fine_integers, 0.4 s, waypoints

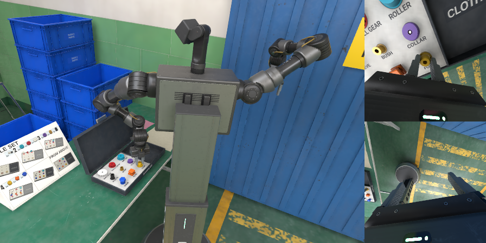R 374 -493 1299, 0 0 -100, -1 -100 0, 110. L 182 276 861, 7 3 -100, 41 -91 0, 26. Base. Camera -997 122 1845, 87 -6 -50, -3 -100 8
37384,-49321,129892,-31371,116,39,11000,18179,27616,86116,-30558,-6563,-1138,2626,0,0,0

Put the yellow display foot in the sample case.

37443,-49254,129948,-31381,116,44,11000,18189,27607,86110,-30547,-6563,-1106,4226,7,4,1
